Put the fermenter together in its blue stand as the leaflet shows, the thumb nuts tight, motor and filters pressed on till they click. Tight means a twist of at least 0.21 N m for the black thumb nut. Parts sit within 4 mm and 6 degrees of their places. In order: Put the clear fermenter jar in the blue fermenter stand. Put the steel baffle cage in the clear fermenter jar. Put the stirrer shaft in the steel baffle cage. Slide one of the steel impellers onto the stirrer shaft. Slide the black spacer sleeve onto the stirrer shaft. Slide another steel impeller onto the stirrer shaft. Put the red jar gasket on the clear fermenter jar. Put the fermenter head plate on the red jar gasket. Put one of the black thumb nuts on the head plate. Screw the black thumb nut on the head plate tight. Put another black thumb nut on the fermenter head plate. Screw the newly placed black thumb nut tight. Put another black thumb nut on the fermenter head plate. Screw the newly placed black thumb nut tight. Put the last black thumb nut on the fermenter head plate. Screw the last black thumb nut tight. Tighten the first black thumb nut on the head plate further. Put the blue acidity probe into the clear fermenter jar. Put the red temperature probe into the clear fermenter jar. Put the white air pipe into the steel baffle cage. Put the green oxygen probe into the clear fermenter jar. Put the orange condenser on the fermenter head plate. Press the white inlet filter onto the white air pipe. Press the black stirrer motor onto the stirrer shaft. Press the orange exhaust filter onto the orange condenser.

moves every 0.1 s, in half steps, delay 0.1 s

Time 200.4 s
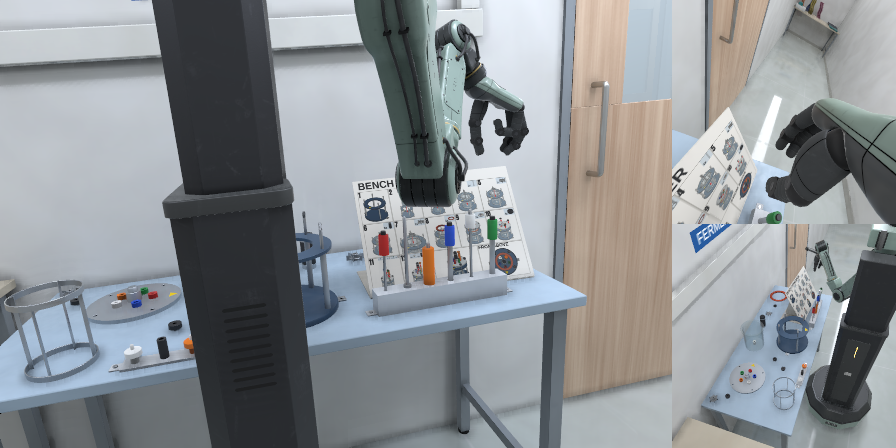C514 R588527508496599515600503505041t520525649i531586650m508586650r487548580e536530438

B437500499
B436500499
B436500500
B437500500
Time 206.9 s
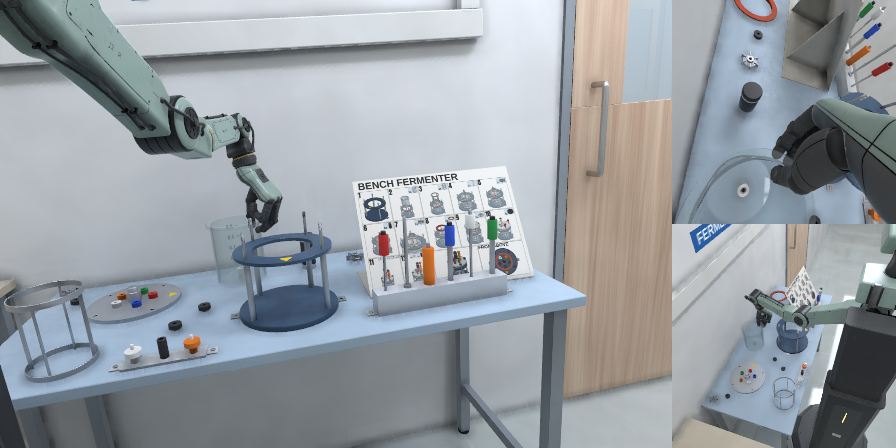C514 R442569543463592512587539471006t520542649i531568650m508568650r487548580e424499456

Rt500505500i500494500m500499500
Rt500503499i499498499m500498499r500500499
Rt501513495i498495497m500494496r500501497
Rt502518493i498492496m500491495r500500496
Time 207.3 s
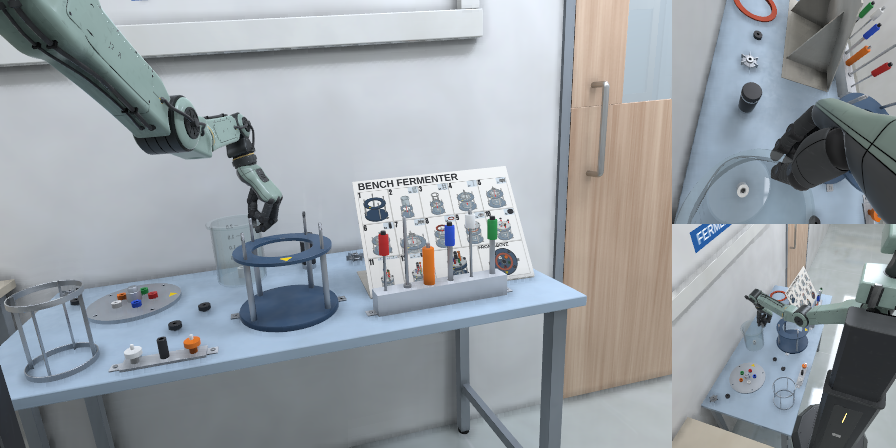C514 R442569543463592512587539471002t519544649i531566651m508566650r487548580e424499456

Rr500500496
R500498500502500501500m499491496r500500496
Rr500500497
Rr500500497
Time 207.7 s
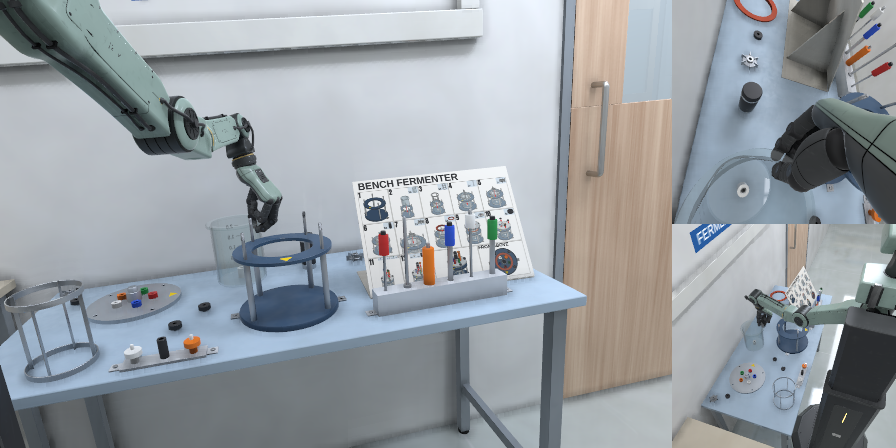C514 R442569543463592512587539471000t520546648i531565650m508566650r487549574e424499456

Rr500501497
hold
Rr500501497
hold
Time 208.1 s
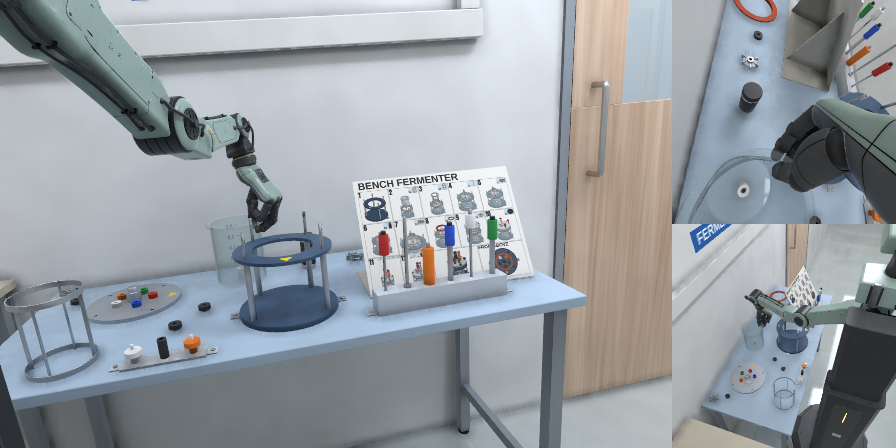C514 R442569543463592512587539471000t520546648i531565650m508566650r487549571e424499456

Rr500501497
R500494500
R500488500
R500482500t502517494i498491497m499490496r499501499
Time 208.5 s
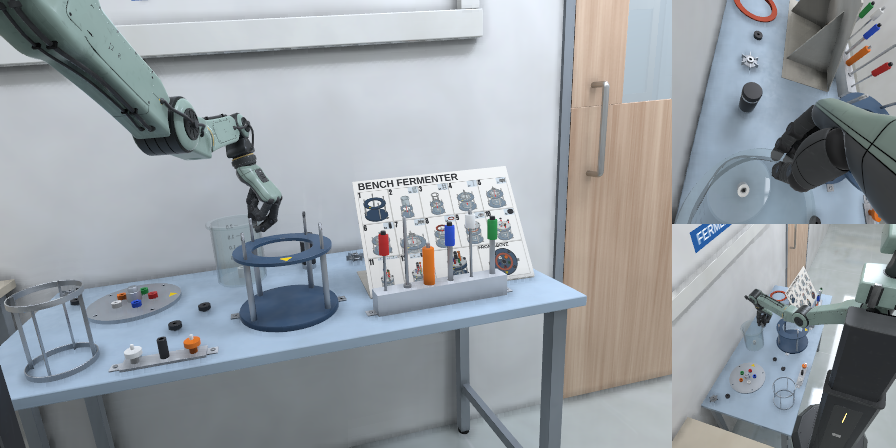C514 R442569543463592512587539471001t520546648i531566650m508566650r487551568e424499456

R501478498t502519493i497490496m499489495
R501470498t502522492i497489496m499487494
R500458500t503523491i497488495
R500456500
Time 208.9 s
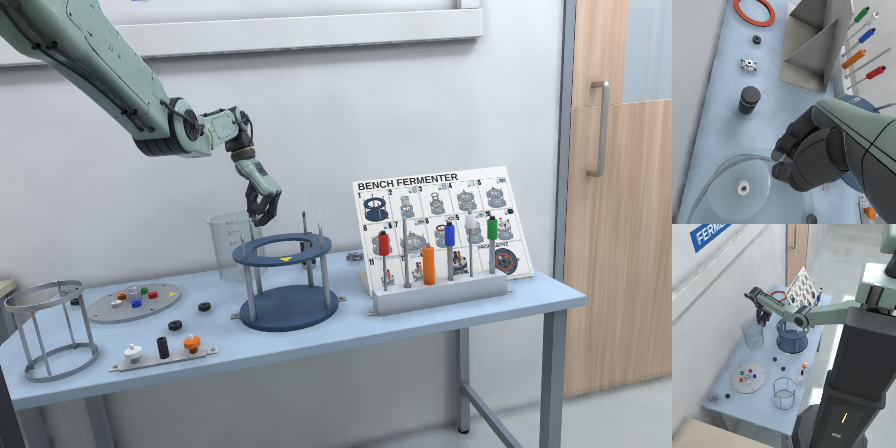C514 R442564543464592512588538471001t520546648i530565650m508566650r486551567e424500455

R500464500
R501478498
hold
hold
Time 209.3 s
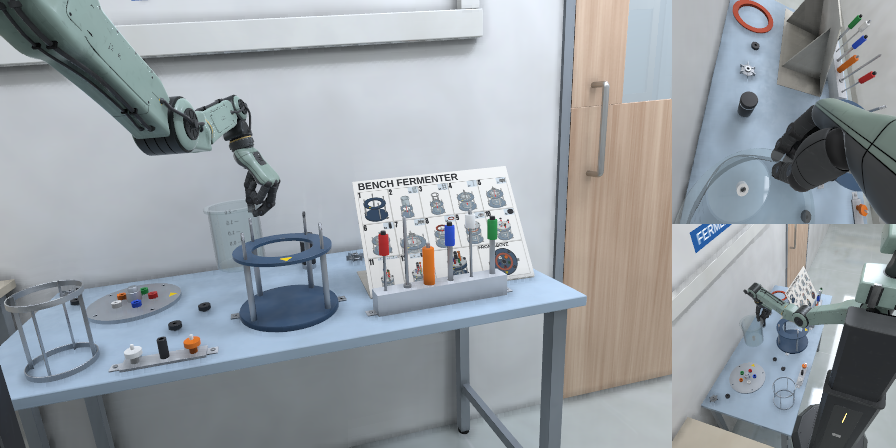C514 R442558543464592512588538471000t520546648i530565650m508566650r486551567e424499456

R500496500
R500488500e502492501
R501476498e503480499
R501462498e503466499
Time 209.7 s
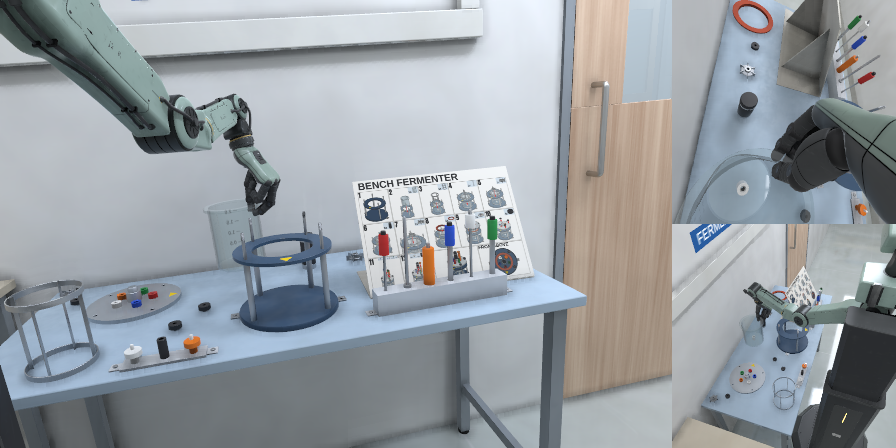C514 R442557544463592512588539471000t520546648i530565650m508566650r486551567e424499456

R501450498502500504500e503458499
R501442498e502456501
R501444498e502454501
R501450498e501454503
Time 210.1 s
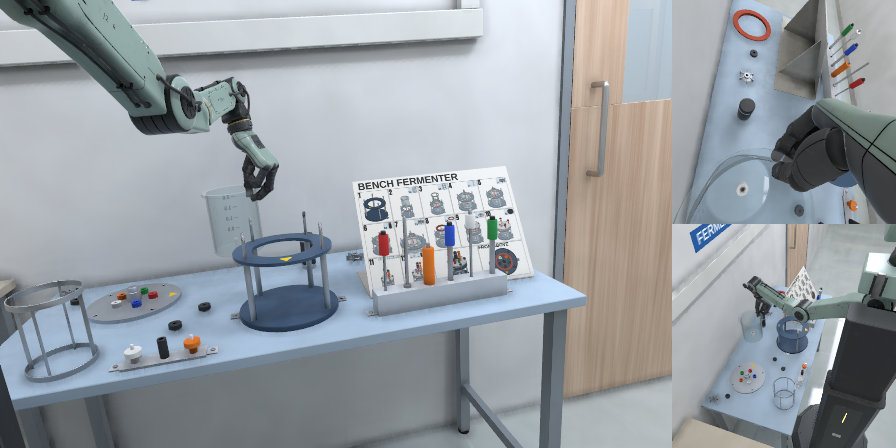C514 R442546544463592513587539471000t520546648i530565650m508566650r486551567e424490456

R499454497e502456501
R499452497e500456500
R501452498e501454503
R501460498501500503500e502456501
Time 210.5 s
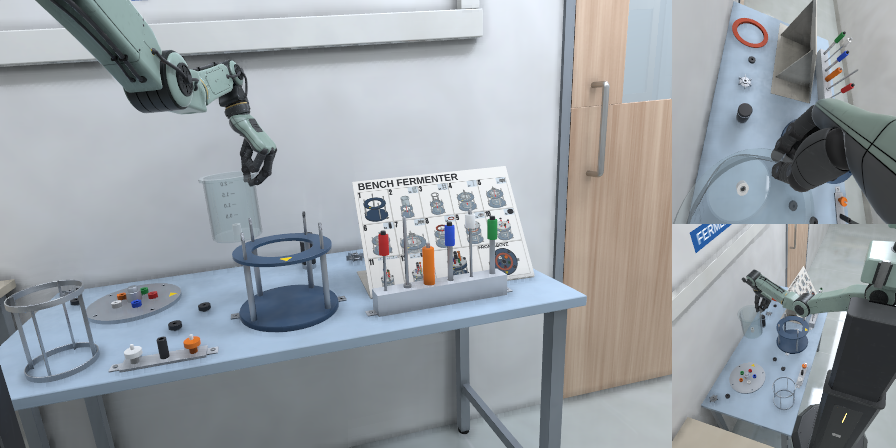C514 R442536543463592513587539471000t520546648i530565650m508566650r486551567e424480456

R501474498e500464500
Re500484500
hold
hold
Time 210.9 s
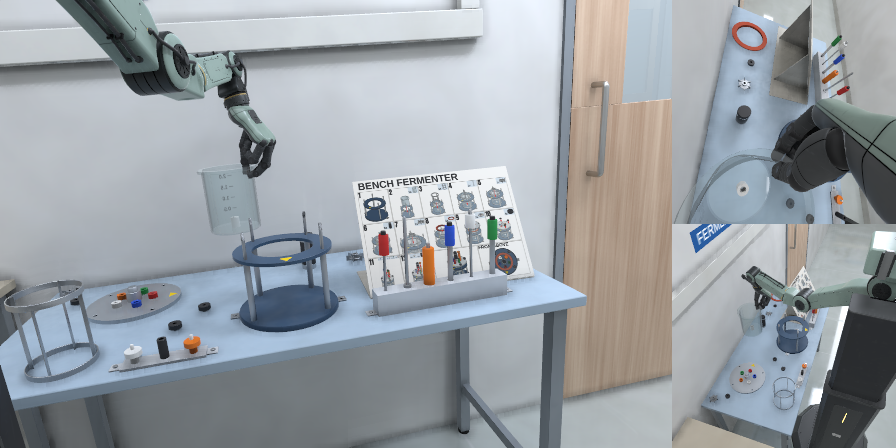C514 R442532543463592512587539471000t520546648i530565650m508566650r486551567e424473456

hold
hold
R512482495502494501500
R524468491500488500500
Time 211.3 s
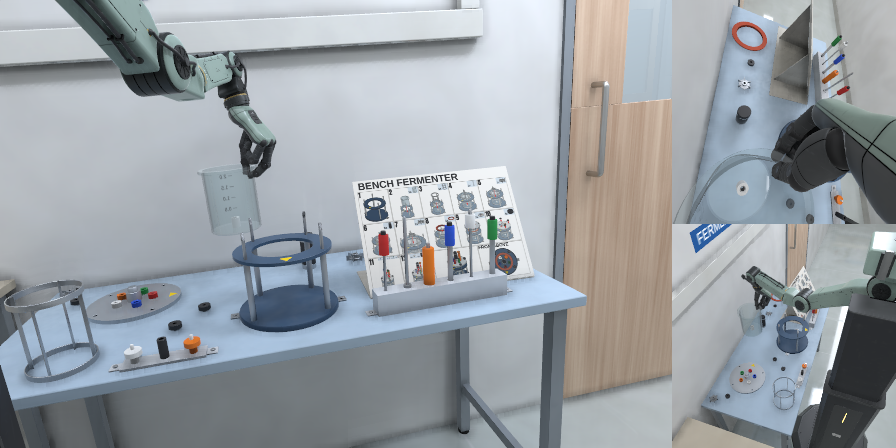C514 R442532543463592512587539472000t520546648i530565650m508566650r486551567e424473456

R535456488499484497500
R543448485499480497500
R548442481499476497500
R550442478500474496500
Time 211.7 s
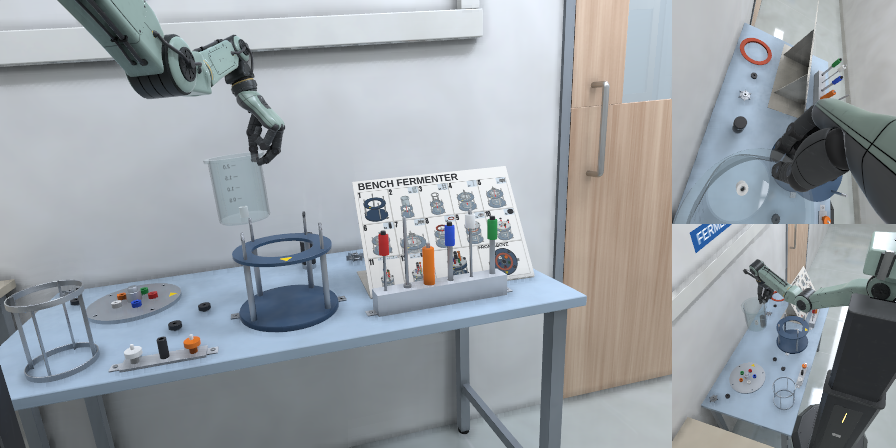C514 R451522541465593506592536484000t520546648i530565650m508566650r486551567e427474454

R547444469501472494500
R546448464501474494500
R541452457504476493500t502523491i498490496m499487493
R538458450504474493500
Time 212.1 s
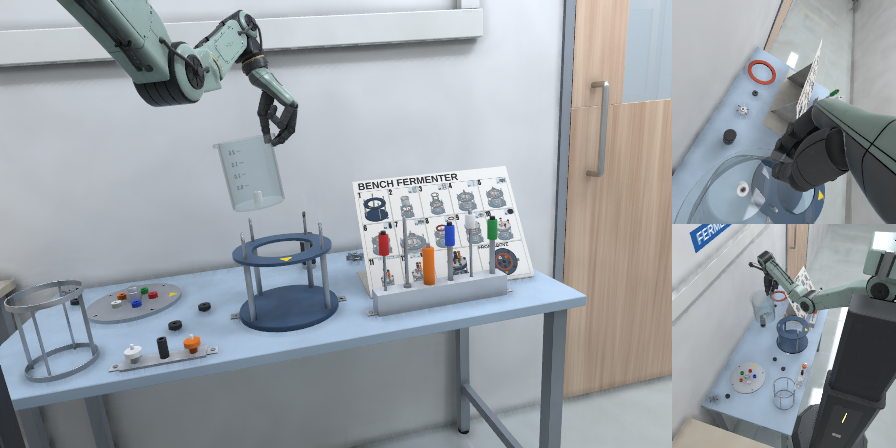C514 R461511534470595501595530503000t520546648i530565650m508566650r486551567e431478451

R532464444504474493500
R528468438505476491500
R524476429508478491500
R520484424507478492500
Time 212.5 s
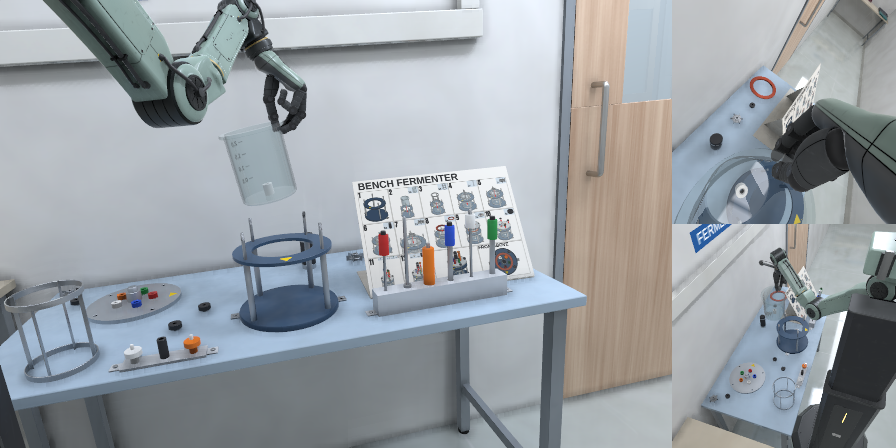C514 R469504521478597500595522523000t520546648i531565650m509566650r486551567e434487442

R518498423506478494500
R516514427502478497500
R513536436497482501500
R508554449494486503500
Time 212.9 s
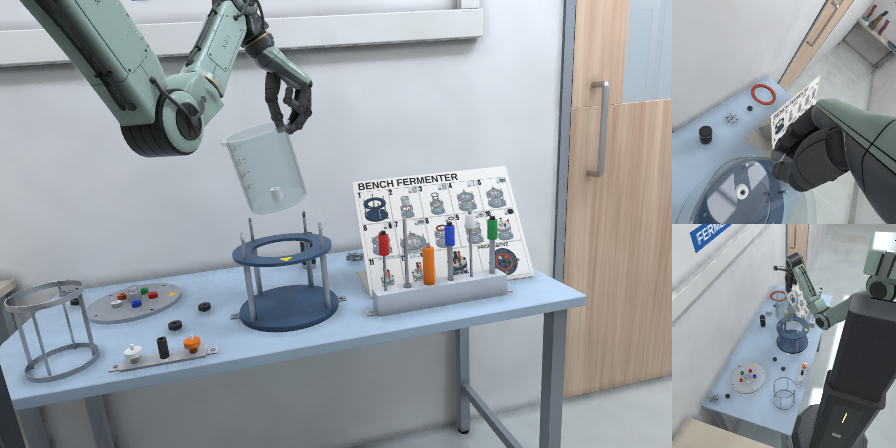C514 R473505504483599501591515539000t520547648i531565650m509566650r486551567e434499428

R502560464491490504500
R498554478488496505500
R498542487490498506500
R499530495494498503500
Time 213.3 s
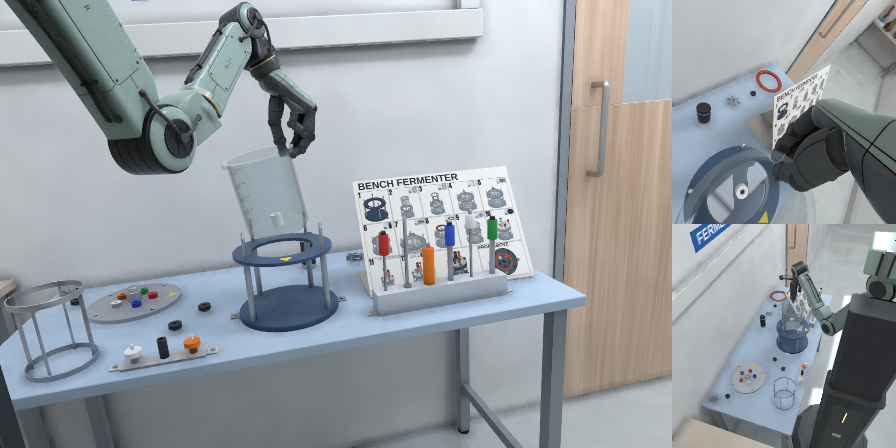C514 R474518497481598493588520544000t520547648i531565650m509566650r486551567e433504418

R499516497496500502500
hold
hold
hold
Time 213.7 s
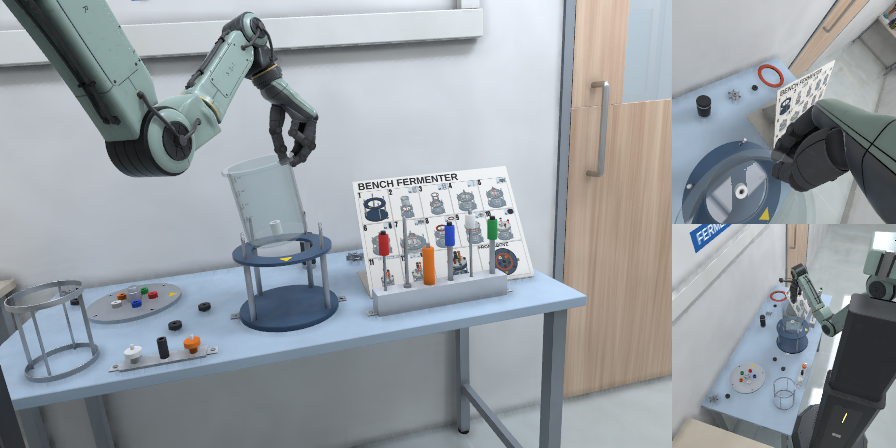C514 R474522496480598491587522543000t520546648i531565650m509566650r486551567e432505417

hold
hold
R499494497
hold
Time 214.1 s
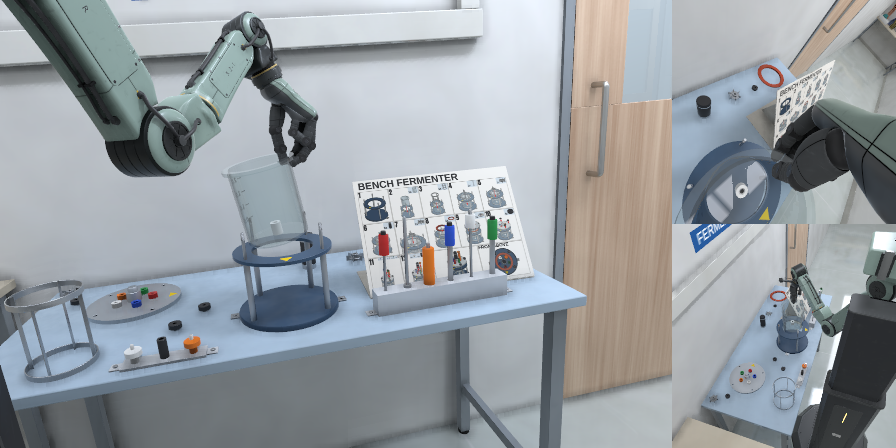C514 R474522496480598491587522543000t520546648i531565650m509566650r486551567e432505417

hold
hold
R502512504497500498500
R506526506496500495500
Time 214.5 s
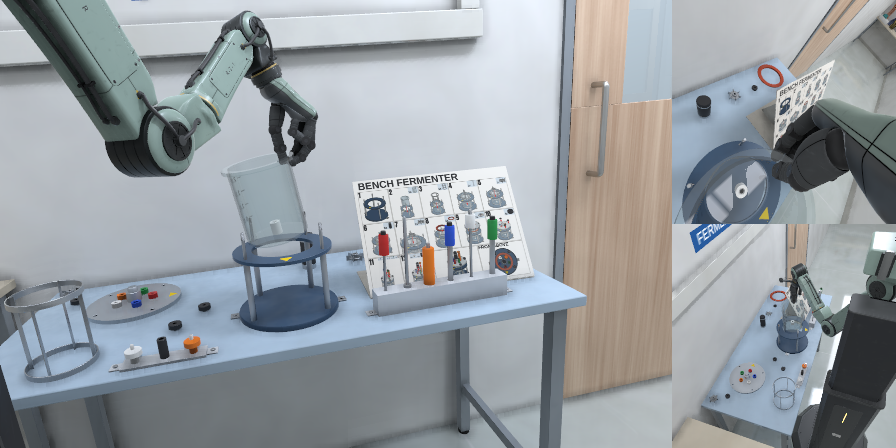C514 R474522496481598491588521543000t520547648i531565650m509566650r486551567e432505417

R503526502
R497518498
R493512496499500502500
R494510494498500503500
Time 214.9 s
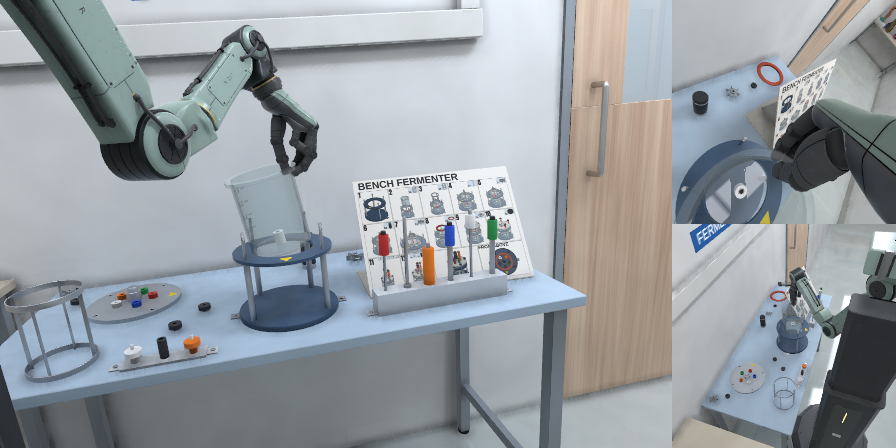C514 R474528497483598489588520543000t520546648i531565650m509566650r486551567e431506415

R503510499496500507500
R510514503495500509500
R512512507497500510500
R512510507497500510500
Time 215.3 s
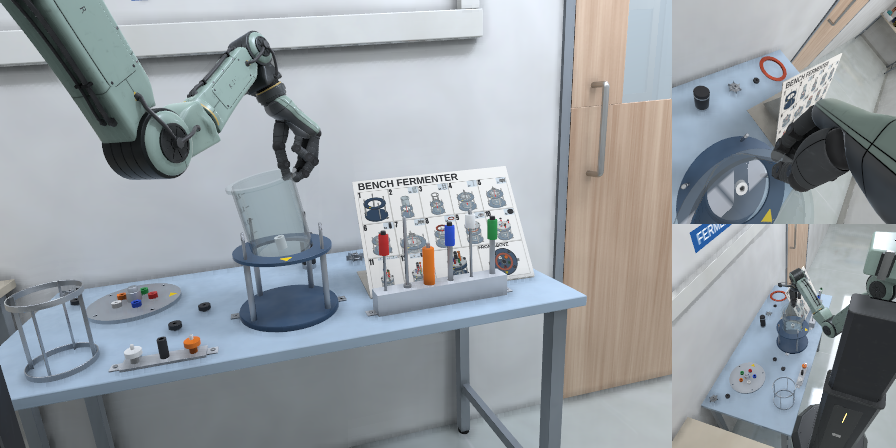C514 R475531497479597487587524543000t519546648i531565650m509566650r486551567e432506416

R513510505495500509500
R516510504495502509500
R515510506497500510500t503522491i498491496m498486492
R514508508497500510500
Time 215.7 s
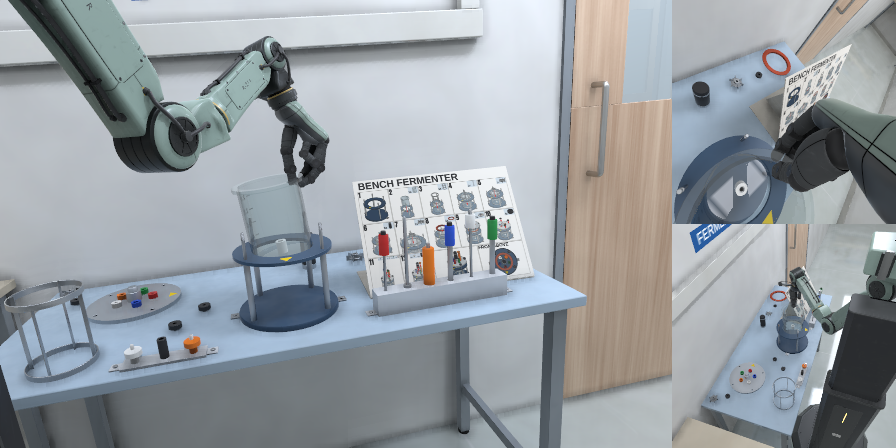C514 R477534498474595484586530541000t520546648i531565650m509566650r486551567e435504418

R510504503
hold
hold
hold
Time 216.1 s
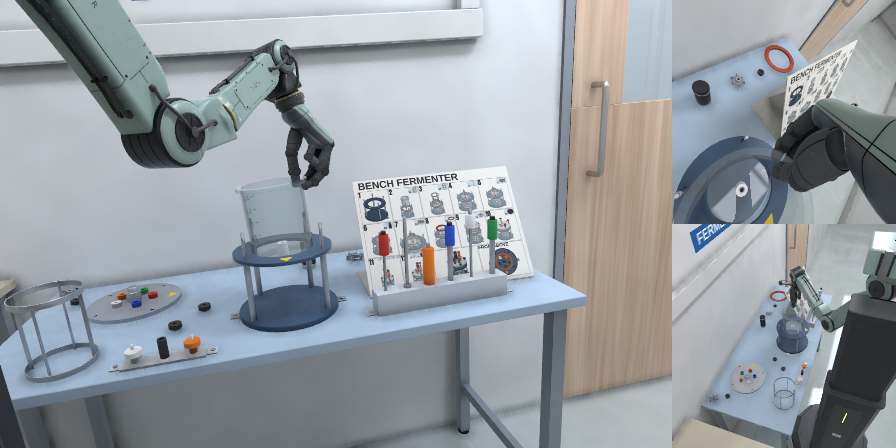C514 R479536499471594483585533541000t520546648i531565650m508565650r486551567e437502420

R505514503497500505500
R510534506495500509500
R511552504
R508564502500500504500
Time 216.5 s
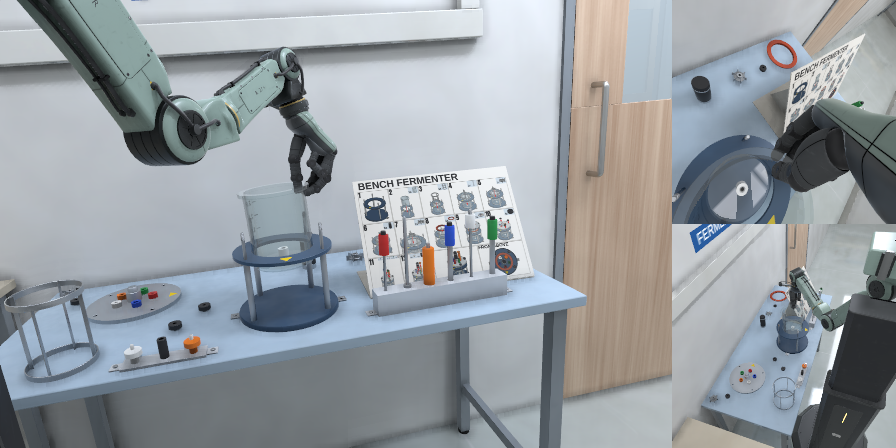C514 R480541500468593481584537540000t520546648i531565650m508565650r486551567e438502421

R501572498
R499572497
R498568499
R500560500
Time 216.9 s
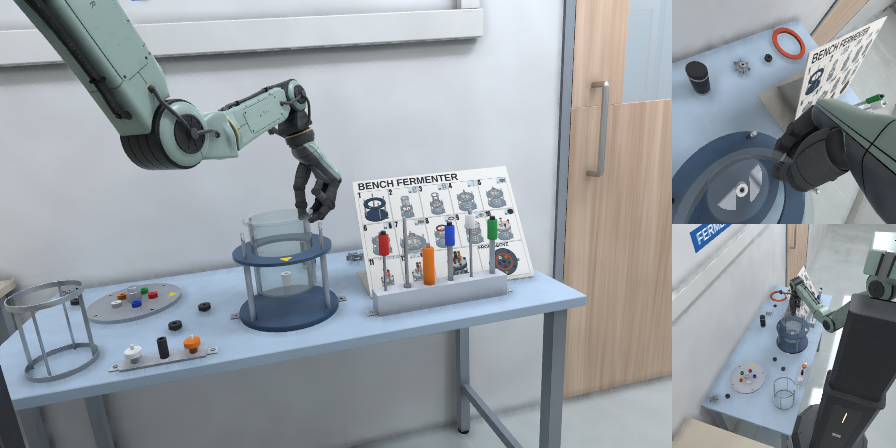C514 R481557500467593481583538541000t520546648i531565650m508565649r486551567e438503419

R500542500
R501526498
R499510497
hold
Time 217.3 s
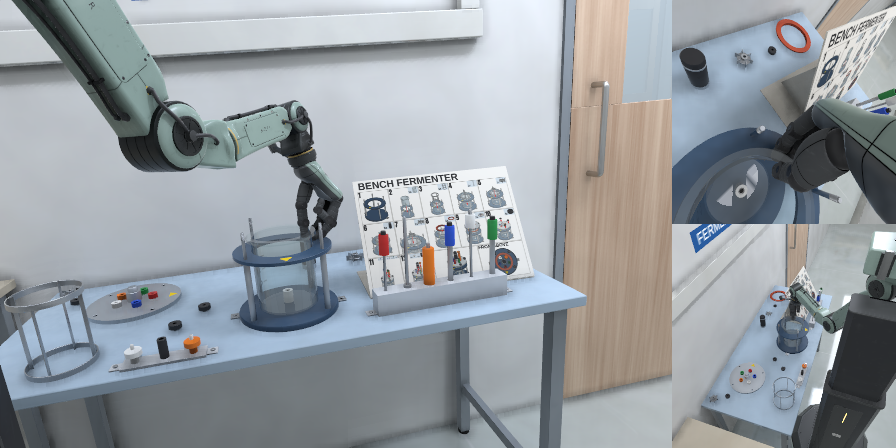C514 R481566500467593481583537541000t520546648i531565649m508565649r486551567e437504418

R500500500
hold
Rt502522491i498491497m499488494
R498502499500500500500t502517494i499493498m499491496
Rt501506498i500498499m500497498
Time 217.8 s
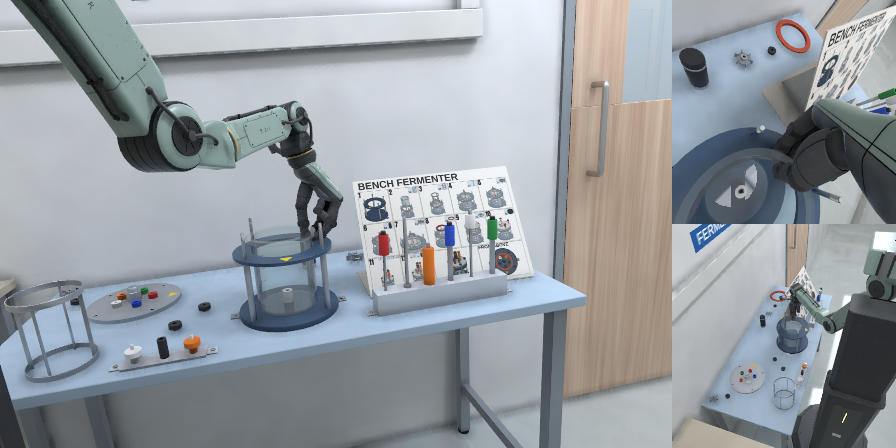C514 R481566500468593482584537541000t520546648i531565649m508565649r486551567e437504417

Rt501500500i500501500m500501500
Rt500499500
Ri500501500m500501500
Rt500500499i500502500m500501500
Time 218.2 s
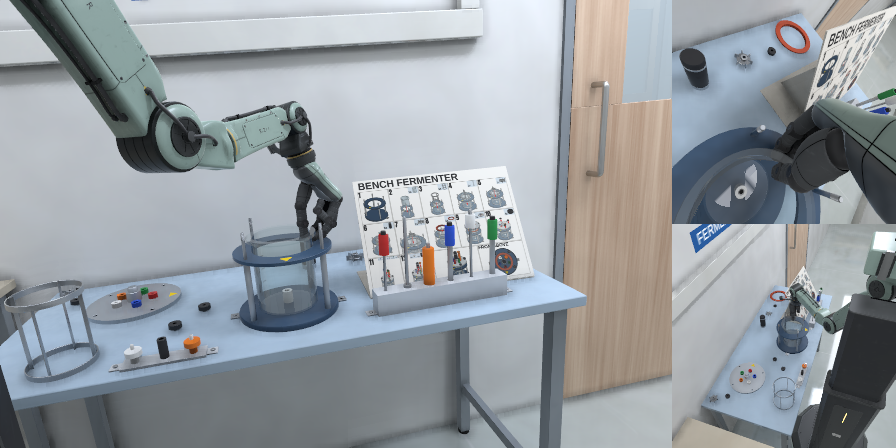C514 R481566500468593482584537541002t520544649i531565649m508566649r486551567e437504417

Rt500498499i500504500m500504500
Rt500493499i500510500m500508500r500499504
Rt500489500i501515500m500510500r500499506
Rt500488501i501520501m500512501r501499506
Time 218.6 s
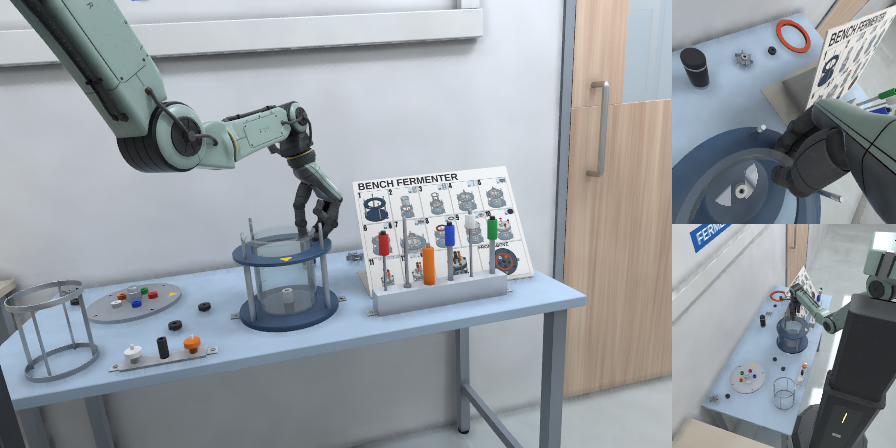C514 R480567500468593482583537541011t519540648i530569648m508571649r486551569e437504417

Rt500489501i500523501m500515501r501499507
Ri500521501m501515501r500499506
Ri500519502m501513501r500499505
Rt500499500
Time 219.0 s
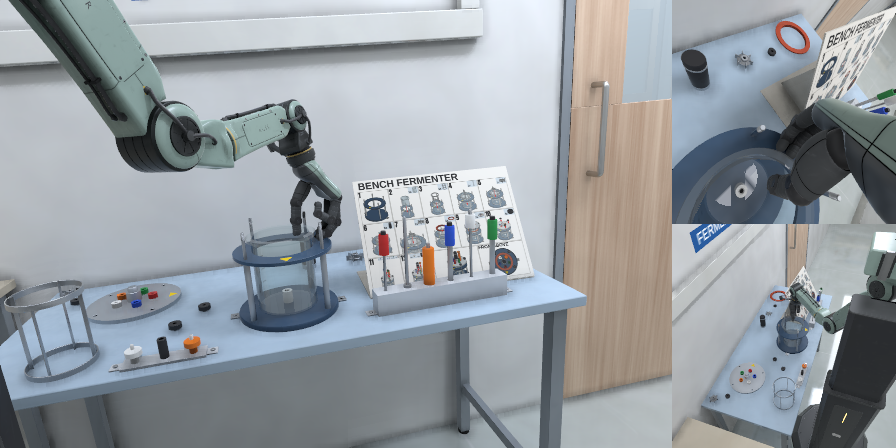C514 R480565500468593482584537541037t519528649i530584647m508584648r486549578e437504417

R503510499497500501500m500507502
Ri501513503
Rm500505502
Ri502513503
R503512499i502513503m500503502
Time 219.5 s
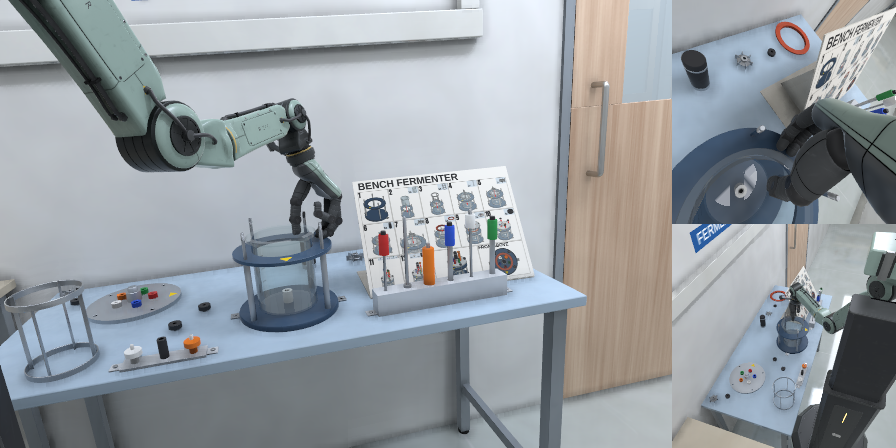C514 R480565500468593482584536541040t519527649i530585649m508588649r487549579e437504418

R504504500
R508492502i502514503m500502502
R507472504i502512502m500500501
R503450502i502506501m500496499
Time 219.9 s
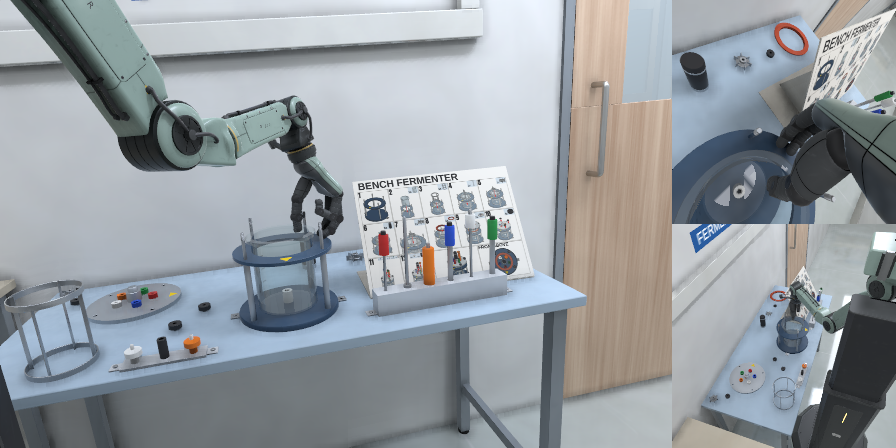C514 R481563500468593482584537541046t519527649i531595652m508590651r487549579e437504418

R500436500i500492499m500495498
R499436497i499488498
R498448499i498490498
R500464500i499495499
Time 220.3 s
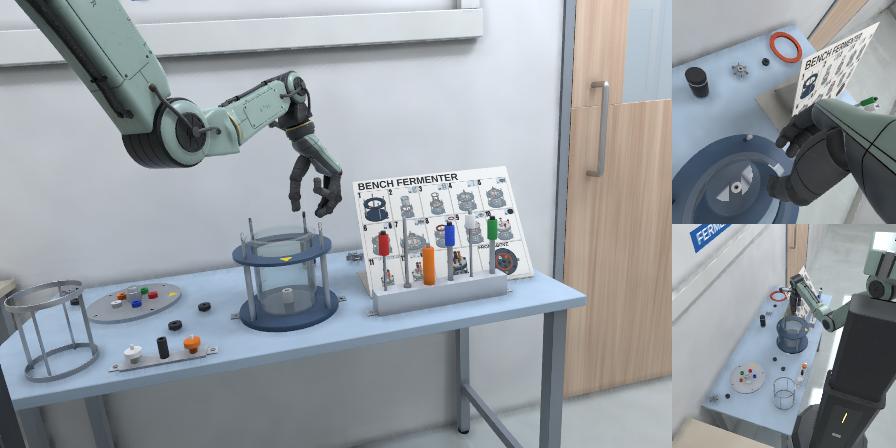C514 R481550500468593482584537540040t519527649i531588651m508585650r487549579e438503419

R502482501
Ri500499500
hold
hold
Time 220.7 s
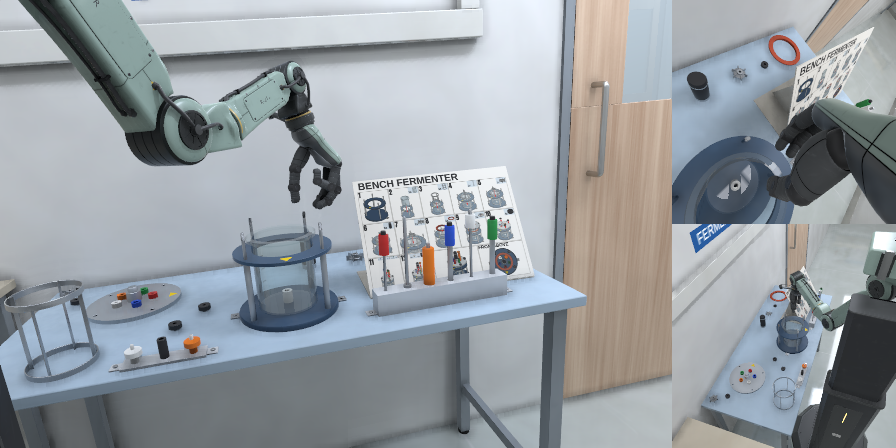C514 R482546500468593481584537540039t519527649i531585650m508585650r487549579e439502420

hold
Rt500496501i499506501m499495498
Rt500484502i497519502m498480485
Rt500470501i495532501m499470463
Rt500466498i492528498m500474453
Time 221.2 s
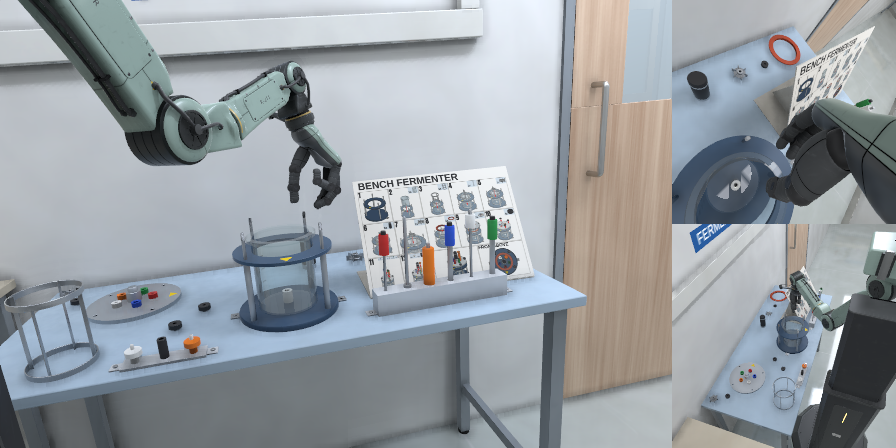C514 R482546500468593481583537540043t519522650i530593651m507577645r487549579e439502420

Rt501475497i493520496m501488463
Ri494509497m501498478
Rt500496499m501500490
Rm501500495
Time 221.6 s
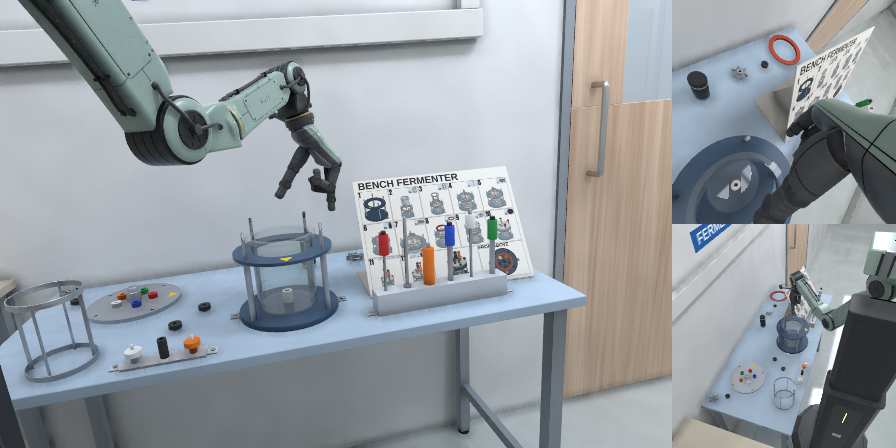C514 R482546500468593481584537540081t520488648i521624649m507552595r487549579e439502420

R497500498500498500500t500501500i500499500m500500498
R482502495501492498500t500505501i500496501
R467504488502486497500t500508501i500493501
R451504481502478497500t500510501i500491501
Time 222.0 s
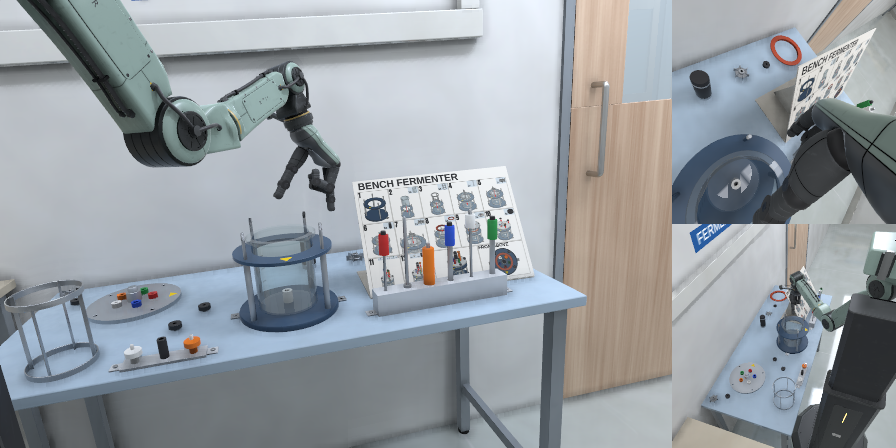C514 R480547500469593481583537543079t520489648i520623649m508553590r487549579e438503419

R436506475504470498500t500510500i500489500
R428508473504468498500t500510500i500490500
R426508472505466496500t500510500i500490500
R426508472505466496500t500511500
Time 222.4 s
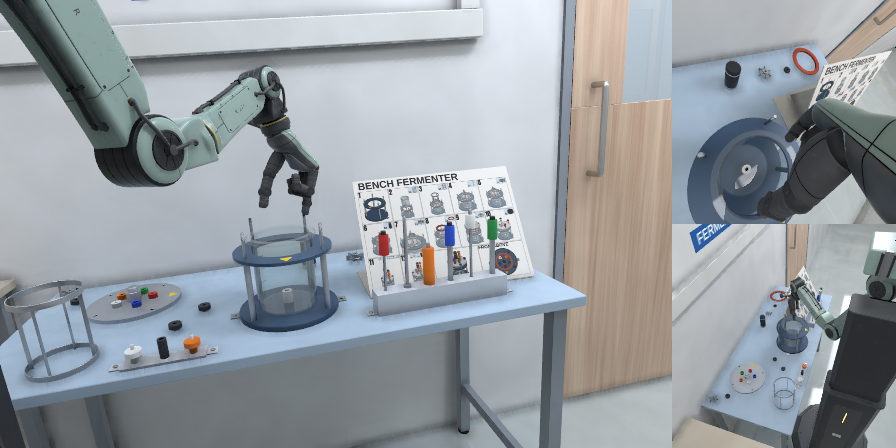C514 R467548495476594477573533560060t520502649i520610650m508553590r487549579e430509410

R425508471504466498500t500504500i500494500
R426508469504466498500t500503500i500495500
R427508470504466498500i500498500
R427508470504466500500t500509500i501491500m500500497r500500499
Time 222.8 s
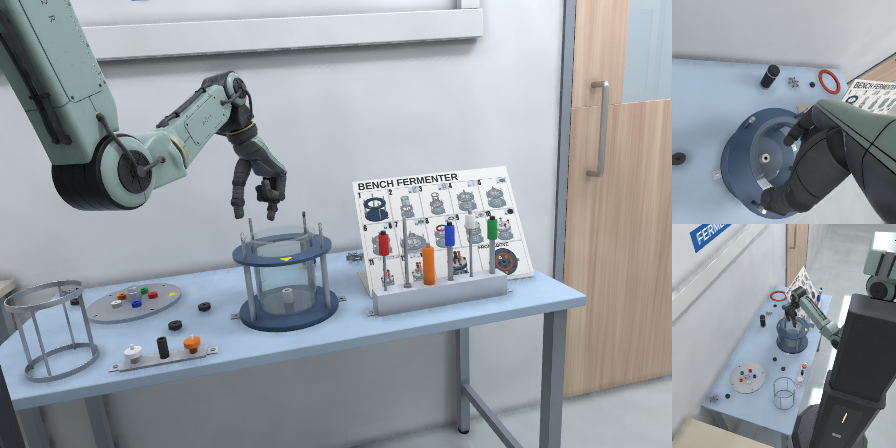C514 R451550488486596476556528578047t520510649i520601650m508553590r487549579e422514398

R427510470504466500500t500501500i500499500m500500499r500500501
R427510470504466500500t500504500i500495500r500499500
R425508471506466501500t499498500i499503500m500500501r500500501
R426508469506466501500m500500501
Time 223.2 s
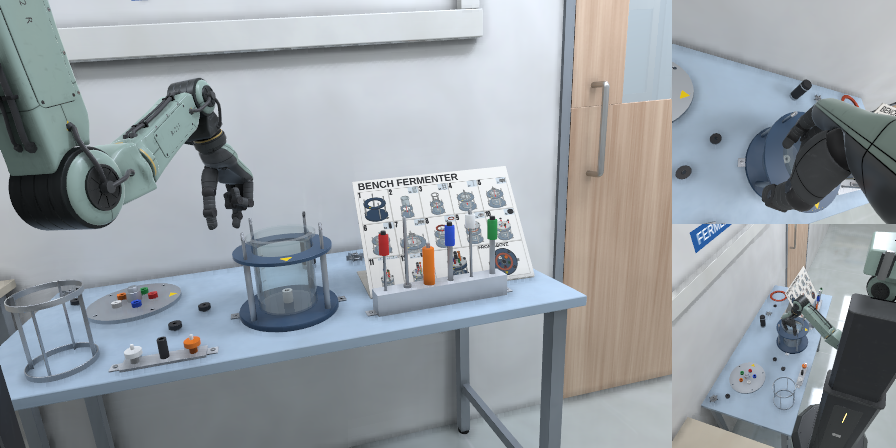C514 R435552481494597477533524591041t520514649i520597650m508553589r487549580e417516386

R427508470506466501500
R427508470506466501500t500499500
R427508470506466501500
R427510470506466501500
